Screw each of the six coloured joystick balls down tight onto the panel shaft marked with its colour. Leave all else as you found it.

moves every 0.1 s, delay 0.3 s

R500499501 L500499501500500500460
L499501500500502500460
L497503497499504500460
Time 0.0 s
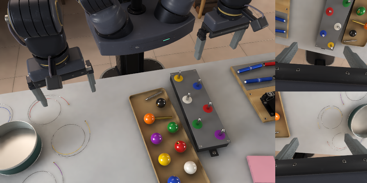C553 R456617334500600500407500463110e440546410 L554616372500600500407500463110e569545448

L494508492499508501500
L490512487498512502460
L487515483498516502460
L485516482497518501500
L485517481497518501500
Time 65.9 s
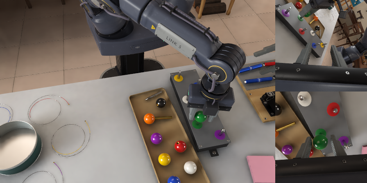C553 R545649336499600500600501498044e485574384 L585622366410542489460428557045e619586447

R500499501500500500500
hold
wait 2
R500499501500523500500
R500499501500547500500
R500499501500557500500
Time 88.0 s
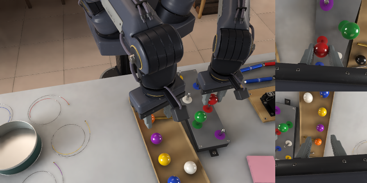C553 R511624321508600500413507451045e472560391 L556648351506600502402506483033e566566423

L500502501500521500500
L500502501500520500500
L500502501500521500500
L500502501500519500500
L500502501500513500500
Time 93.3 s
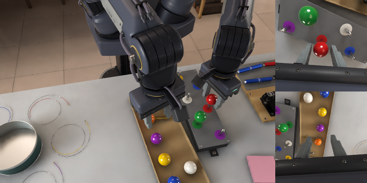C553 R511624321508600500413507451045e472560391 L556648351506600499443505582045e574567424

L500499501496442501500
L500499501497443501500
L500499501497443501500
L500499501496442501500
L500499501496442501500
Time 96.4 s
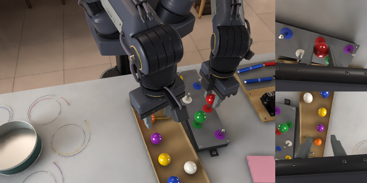C553 R511624321508600500413507451045e472560391 L556648350507600497528495404034e554561426

L500500502505558499500
L500500502505557498500
L500500503505557498500e515509496
L500500503505558498500
L500500503505557498500
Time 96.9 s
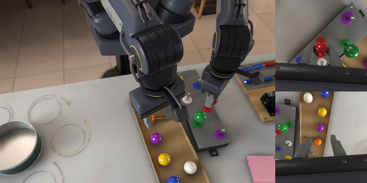C553 R511624321508600500413507451045e472560391 L556648350505600497432501427034e563562426

L500500503504557498500
L500499503504558498500
L500499503504558498500
L501499502504559498500
L501499502504557499500
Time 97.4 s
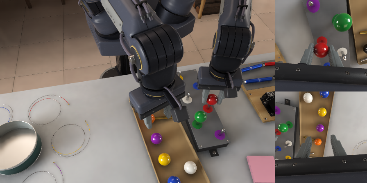C553 R511624321508600500413507451045e472560391 L556648350505600498401505512034e570565425

L501499502504558499500
L501499502504558499500
L501500502504558499500
L501500502504558499500
L501500502505558498500
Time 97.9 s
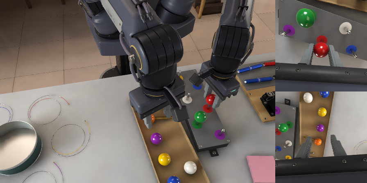C553 R511624321508600500413507451045e472560391 L556648350506600498459504591034e575568424

L501500502505559498500e509512495
L501500502505558498500
L501500502505558498500
L501500502505558498500
L501500502504558498500
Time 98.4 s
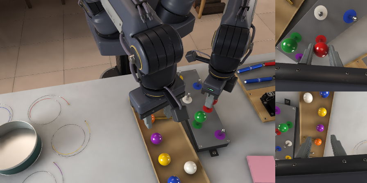C553 R511624321508600500413507451045e472560391 L556648350506600497566498575034e580571423

L500500502503553498511
L500500502502534499500
L500500502502513499500
L500499501
R500499501 L499499500500496500500
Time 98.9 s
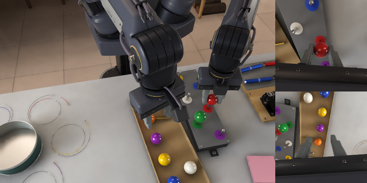C553 R511624321508600500413507451045e472560391 L556648351506600498599494486035e584575423

L500499501498477500500e499501499
L500499501497456500500
L500499501496445501500
L500499501496442501500
L500499501496442501500
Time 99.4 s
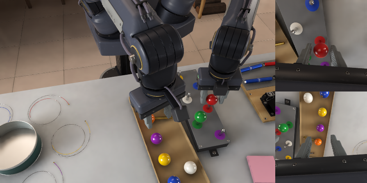C553 R511624321508600500413507451045e472560391 L556648351507600499600493502045e584576422

L500499501496442501500
L500499501496443501500
L499499501497443501500
L500499501497443501500
L500499501496442501500
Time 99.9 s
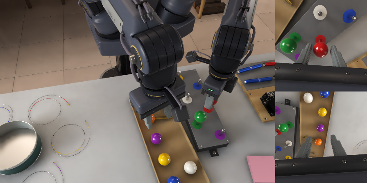C553 R511624321508600500413507451045e472560391 L556648351506600498558498581045e580572423

L500499502496442501500e493496500
L500499502497442501500
L500500501497443501500
L500499500496442501500
L500499501496443500500
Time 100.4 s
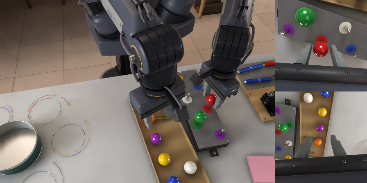C553 R511624321508600500413507451045e472560391 L556648351506600499451504587045e575568424

L500499501496442501500
L500499501497443501500
L501499501497442501500
L500500501496443501500
L499500502496442501500
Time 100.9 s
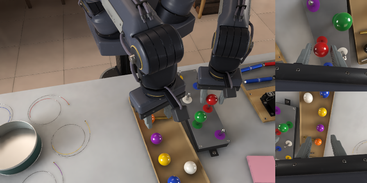C553 R511624321508600500413507451045e472560391 L556648351506600498400506501045e569565425

L500499502496443501500
L500499501496443501500e489498499
L500499500496443501500
L501499501497442501500
L500499501497443501500
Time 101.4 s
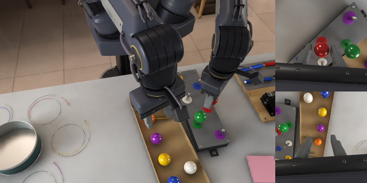C553 R511624321508600500413507451045e472560391 L556648351506600498448502415045e562562425

L500499501496443501500
L500499501496444501500
L500499502496442501500
L500499501497443500500
L500500501497446500460
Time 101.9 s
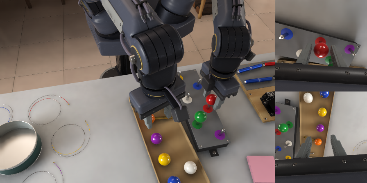C553 R511624321508600500413507451045e472560391 L556648351506600498537496407045e555561425

L500500501497465501460
L501499501498484500460
L501499501500496500500
L501499501500499500466
hold
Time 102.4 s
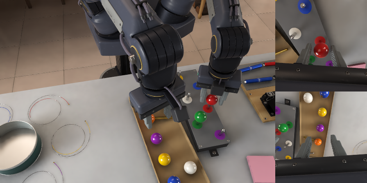C553 R511624321508600500413507451045e472560391 L556648351506600498597494476038e548562425

hold
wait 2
L500499501501523500500
L500499501503546499500
L500499501504558499500
L500499501504557499500e520502499
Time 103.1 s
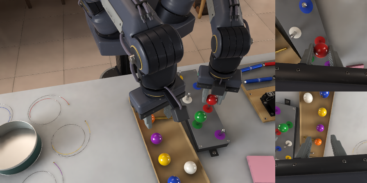C553 R511624321508600500413507451045e472560391 L556648351506600498597493478033e547562425

L500499501504558500500
L500499501504557500500
L500499502504558500500
L499500502504557499500
L499500502505557499500
